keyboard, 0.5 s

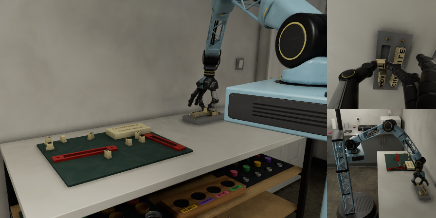R 250 304 1470, -3 100 3, -67 -4 74, 17, tips 0 -23 176, 30 100 173, 0 18 178, -30 101 173. Base. Camera 395, 0 21 98, 100 -2 0

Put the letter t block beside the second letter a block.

> d23 f5 w35 e3 x14
